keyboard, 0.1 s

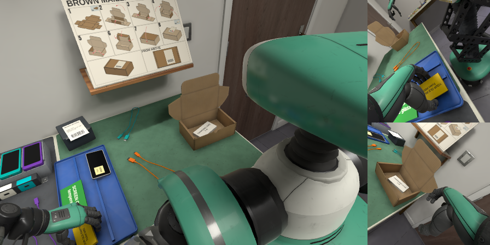R 306 479 738, -14 98 10, -83 -17 54, 66, tips 15 6 124, 24 87 126, 7 87 126, -10 40 66, -21 39 60. L -304 633 249, 4 100 0, -81 3 -59, 57, tips 15 -12 124, 21 -84 126, 4 -83 125, -13 -84 122, -26 -83 111. Base. Camera 1502, -1 64 77, 100 2 0

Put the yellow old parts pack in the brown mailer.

L> x8 middle 0 1 0 ring 0 1 0
